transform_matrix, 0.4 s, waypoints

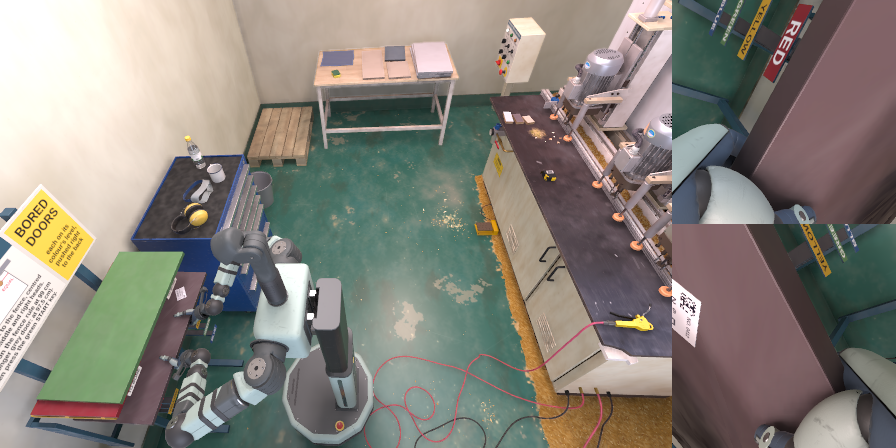R 594 -86 132, 97 17 16, 17 -1 -99, 13, tips 13 30 102, 17 55 105, 3 55 104, -10 54 100. L 587 92 131, 97 -17 16, -17 -5 98, 12, tips 12 -26 103, 17 -51 106, 0 -51 105, -11 -50 101. Base. Camera -227 499 1452, 9 -64 -77, -100 -5 -8
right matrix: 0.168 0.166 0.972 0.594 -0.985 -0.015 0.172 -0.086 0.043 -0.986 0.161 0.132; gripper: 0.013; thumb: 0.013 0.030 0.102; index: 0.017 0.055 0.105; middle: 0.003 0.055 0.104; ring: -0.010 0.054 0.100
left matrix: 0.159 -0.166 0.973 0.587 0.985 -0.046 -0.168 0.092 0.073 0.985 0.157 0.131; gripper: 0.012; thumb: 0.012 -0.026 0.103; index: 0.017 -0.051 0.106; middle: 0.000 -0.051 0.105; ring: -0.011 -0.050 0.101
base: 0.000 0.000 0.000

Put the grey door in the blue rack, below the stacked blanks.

right matrix: 0.170 0.194 0.966 0.595 -0.985 -0.002 0.174 -0.086 0.036 -0.981 0.191 0.135; gripper: 0.000; thumb: 0.016 0.051 0.092; index: 0.016 0.025 0.090; middle: 0.004 0.040 0.098; ring: -0.010 0.047 0.098
left matrix: 0.162 -0.193 0.968 0.589 0.985 -0.033 -0.172 0.091 0.065 0.981 0.184 0.134; gripper: 0.000; thumb: 0.015 -0.057 0.088; index: 0.016 -0.018 0.086; middle: 0.004 -0.033 0.095; ring: -0.010 -0.043 0.098
